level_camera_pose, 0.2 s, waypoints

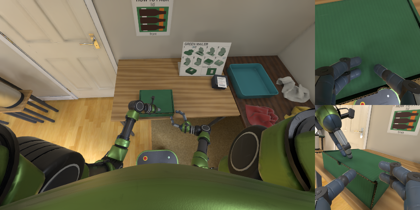R 140 803 322, -64 -1 77, 74 -25 62, 40, tips 0 -29 145, 12 28 147, -12 28 147. L -13 813 388, 16 86 48, 95 0 -31, 22, tips 0 20 145, 12 -19 146, -12 -18 146. Base. Camera 913, 2 89 45, 100 -2 0
R535701330436499577574475562040t500500500i500500500m500500500 L497703347516586548595500469022t500500500i500500500m500500500 B500500500

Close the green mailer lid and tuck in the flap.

R551701338439504579571458557040m500501500 L497705347516586548595500469022i500499500m500499501
